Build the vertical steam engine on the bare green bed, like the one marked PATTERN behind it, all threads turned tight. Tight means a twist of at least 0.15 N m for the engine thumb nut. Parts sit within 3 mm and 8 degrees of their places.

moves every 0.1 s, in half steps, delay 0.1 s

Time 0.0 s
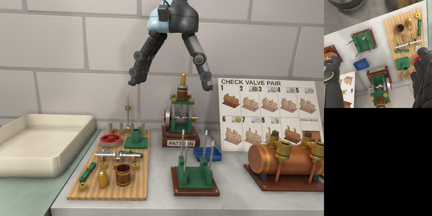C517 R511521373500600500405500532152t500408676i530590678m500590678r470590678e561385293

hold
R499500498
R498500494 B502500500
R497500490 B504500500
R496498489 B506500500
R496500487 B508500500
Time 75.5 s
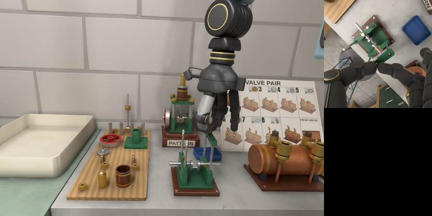C517 R540555373496600498566504575001t500485659i530594677m500510661r470595676e565375346

hold
R502520499
R502540499
R500552500
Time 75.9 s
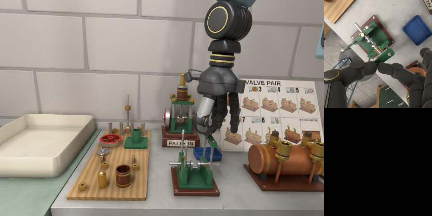C517 R540559373496600498566504575001t500485659i530594677m500510661r470595676e564378349

R498550501
R500548500
R500546500
R500544500
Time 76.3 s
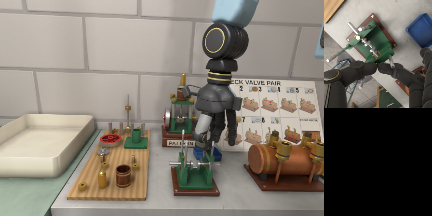C517 R540569373496600498566504575001t500486658i530594677m500510661r470595676e560387354

R500540500t500508495m500489494
R499526498t500503498m500496498
R499514498t500499500m500501500
hold
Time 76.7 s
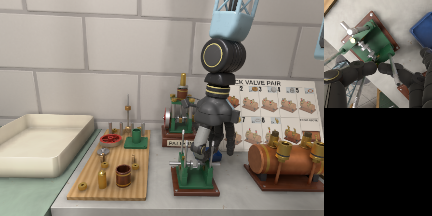C517 R540575373496600498566504575001t500485658i530594677m500510661r470595676e557392357

Rt500498500m500501500
Rm500502500
R502500499t500496500m500504500
Rt500496500m500504500
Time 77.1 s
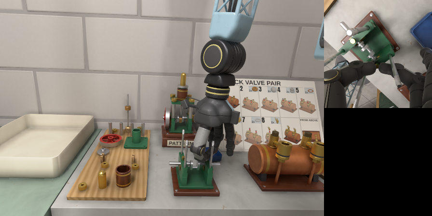C517 R540575373496600498566504575006t500483658i530594677m500512661r470595676e557392357

Rt500498500i500515492r500514493
R500482500t500501500i500522487r500520489
R500450500i500522486r500520488
R502422499i500515489r500515489
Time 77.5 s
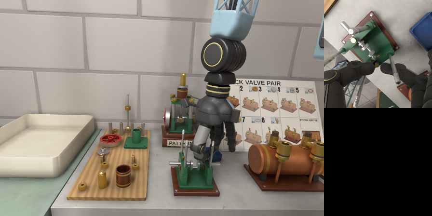C517 R540571373496600498566504575010t500482658i530614665m500515661r470613666e558388355

R502412499i500509492r500511492
R496414501500492500500i500506495r500507494
R487424506500480500500
R478444511500464500500r500501498
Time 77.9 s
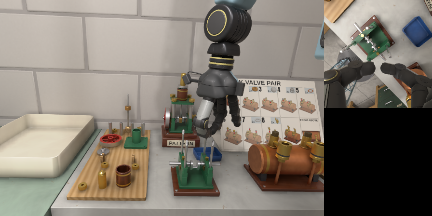C517 R539553373496600499561503579009t500483658i530624657m500515661r470622660e564374345

R471472516499448498500r500504496
R464492520499440498500
R461498523500438500500r500505496e514516518
R464496524502438499500r500505496e516516518
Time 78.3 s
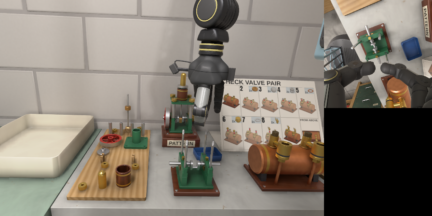C517 R532550377498600498525503597009t500483658i530624657m500515661r470622659e567374346

R464496524502438499500r500503497
R462498527502438499500t500497500m500503500
R462498531503438501500t500494500m500507500
R464496533503438501500t500493500r500503497
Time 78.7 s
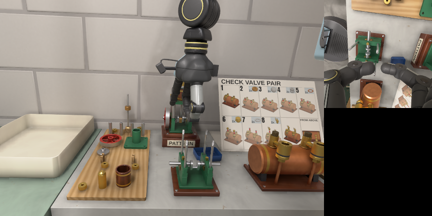C517 R524549383499600498479501598014t500480658i530624657m500518661r470622659e569378350

R465496536503438501500
R462496539503438501500
R462498544503438501500m500501499
R461496548503438501500
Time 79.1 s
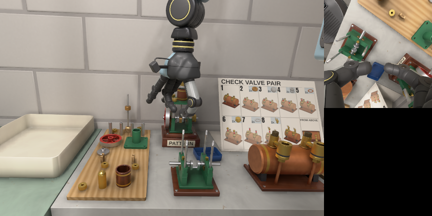C517 R516548391499600499438500578023t500476658i530624657m500522660r470622659e573384355

R464496551503438501500e526544534
R463496556503438501500e528548535
R463496560503438501500
R461496563503436501500
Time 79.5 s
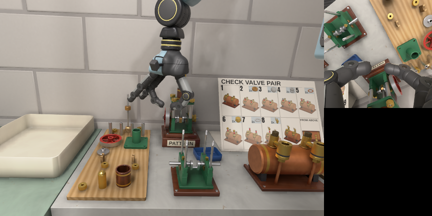C517 R508547403498600500410498543024t500475658i530624657m500522660r470622659e578394362

R463496567501438502500
R463498569501438502500
R463498573501438504500
R461498575501436504500
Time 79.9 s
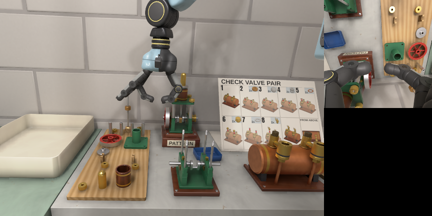C517 R500547417497600498400497498024t500475658i530624657m500522660r470622659e580407369

R461496580503438503500
R461496582503438503500e485576526
R461496582501438502500e474582523
R465510574501442502500e466582519
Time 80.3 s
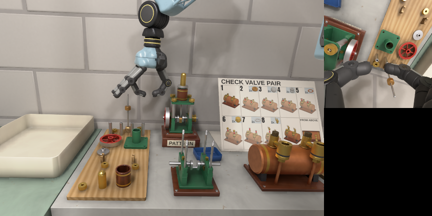C517 R492546434496600497411495454024t500475658i530624657m500522660r470622659e577424375

R468532563503452501500e463582514
R480556542503468501500e466576511
R490576520503484501500
R497588505
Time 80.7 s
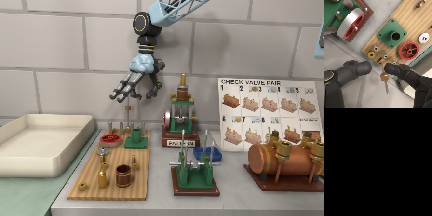C517 R488556444496600495426494433024t500475658i530624657m500522660r470622659e570440377

R499592498
R499582498
R500566500
R500540500
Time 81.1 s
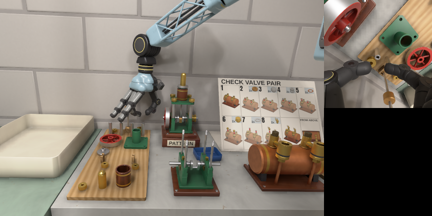C517 R488573444496600496426494433024t500475658i530624657m500522660r470622659e567451378

R501518497
hold
hold
hold
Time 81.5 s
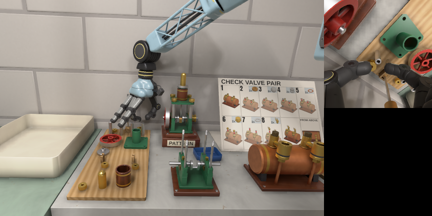C517 R488576444496600497426495433024t500475658i530624657m500522660r470622659e566452378

hold
R499518496
R500534494t500503500m500499500r500502498
R500542494t500506500m500495500e496532501
R499532498500502500500e497526499
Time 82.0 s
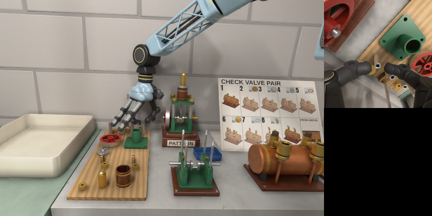C517 R488581443496600496426495433020t500478658i530624657m500521660r470622660e566456378

R499518498t500504500m500495500r500503497e498516501
Rt500503500m500495500
Rt500503499m500495500
Rt500498499m500495500
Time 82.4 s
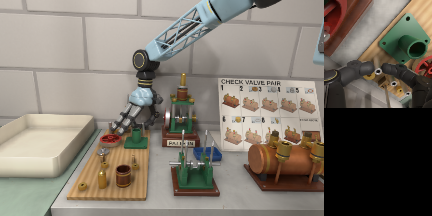C517 R487584443496600497425495434011t500481659i530624657m500515660r470621660e565458378

R502500499t500500499m500498499r500503497
Rt500502498i500496503m500496497r500501499
Rt500505497i500493506m500495496r500496503
Ri500492506r500493505
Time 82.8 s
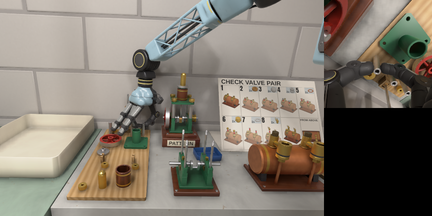C517 R488584443496600496425495434009t500481657i530621660m500513659r470618663e565458378

Rt500506498i500492506m500494497r500493505
Ri500492506r500496502
Ri500492505
Rt500504498i500492505r500502499
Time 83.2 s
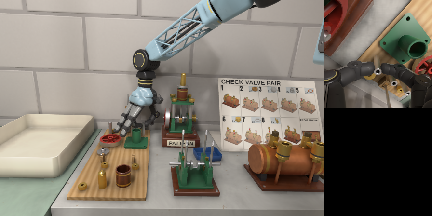C517 R488584443496600496425495434008t500482657i530611668m500514659r470605672e565458378

R500494500i500492505m500493497
R500468500i500492505
R502438499i500492505
R502416499
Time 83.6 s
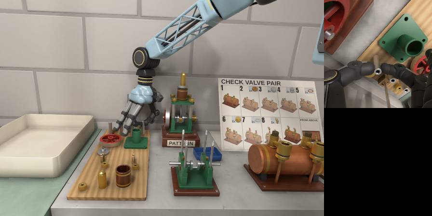C517 R487578443496600497425495434008t500482657i530601674m500514660r470607671e567453378

R503414495
R505414488e525438498
R512420473
R526440443498498501500
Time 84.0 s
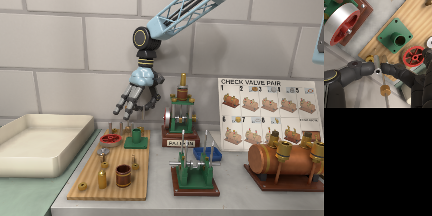C517 R489560440496600497425495434008t500482657i530598675m500514660r470608671e572439377

R536462417498496501500
R542478402
R544482402497496499500e553428483
R546482401e551436482
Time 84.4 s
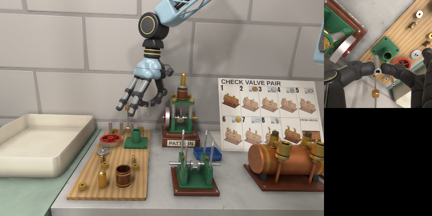C517 R497554422496600497427495432008t500482657i530598675m500514660r470608671e583422374

R547482403497496499500e548440480
R549480404
R552478406498496501500
R554478407498496501500
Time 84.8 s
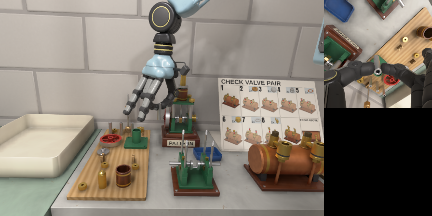C517 R507550402496600497428495430008t500482657i530598675m500514660r470608671e593408369

R558478412497496499500
R560476418497496499500e545448469
R556478427497496499500
R546490447498496501500
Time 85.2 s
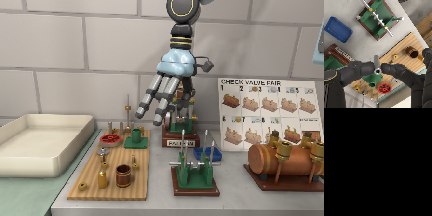C517 R519545385496600497430495428008t500482657i530598675m500514660r470608671e601395362

R528502468
R512506484
R503502497497500499500
hold
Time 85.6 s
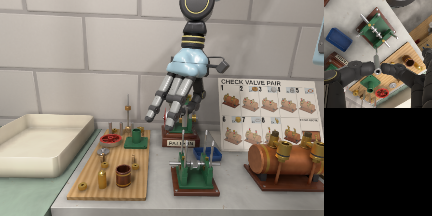C517 R522545380496600496431494428008t500482657i530598675m500514660r470608671e603393360

hold
R500500500
R499504498499500503500
R501508497499500504500
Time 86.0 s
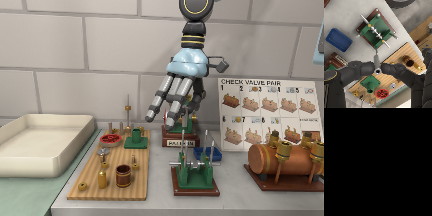C517 R522546380496600495431494428008t500482657i530598675m500514660r470608671e603394361

R501512497500500506500t500503499m500492496
R499512498
R499512498
R500510500
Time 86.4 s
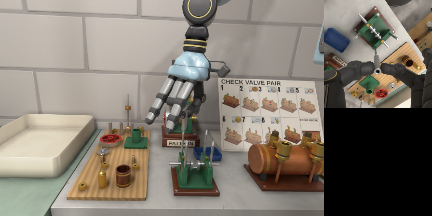C517 R522548380493600495431492428008t500482658i530598675m500513660r470608671e604396362

R502510499
R502506499
hold
hold
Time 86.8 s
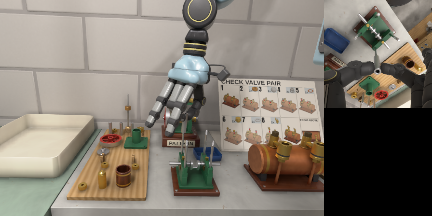C517 R522550380493600495431492428008t500482658i530598675m500513660r470608671e604396362

R500516500
R500534500
R500546500
R500544500
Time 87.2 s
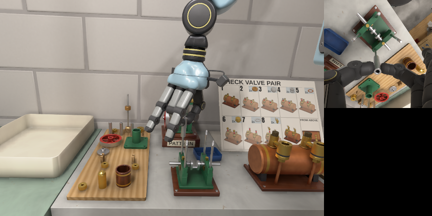C517 R522556380493600495431492428008t500482658i530598675m500513659r470608671e602400364

R499542498e488530516
R502542499e490530516
R502540499e488528514
R500534500t500503499m500494497e487522513
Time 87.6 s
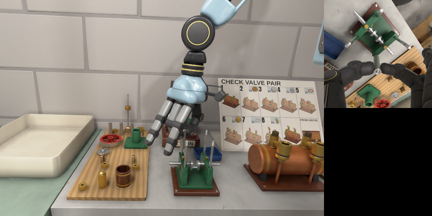C517 R522565380493600495431492428008t500482658i530598675m500513660r470608671e599406368

R502524499t500501500m500498499
R502512499t500499500m500501500r500501500
hold
Rt500499500
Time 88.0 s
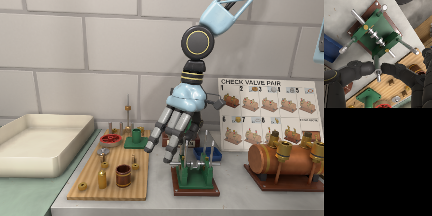C517 R522568380493600495431492428011t500481658i530598675m500515660r470607671e598408369

Rt500499500m500501500r500500501
Rt500496500m500503500r500500501
R500500500t500494500m500505500r500499501
Rt500496500i500503498r500502499
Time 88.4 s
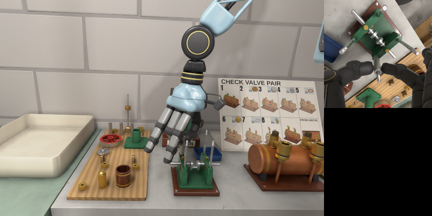C517 R522568380493600495431492428017t500478658i530598675m500518660r470607671e598408369

Rt500499500i500514491r500510493
Rt500501500i500516490r500512491
R500498500i500516489
Ri500513490r500509493
